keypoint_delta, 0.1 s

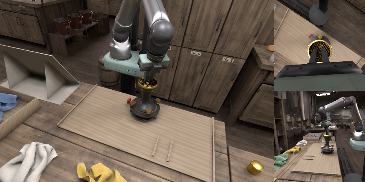R 74 390 582, -8 97 24, 95 0 31, 15. Camera 610, 4 62 78, 100 -6 0

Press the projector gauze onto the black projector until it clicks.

R501497500514500504486500495
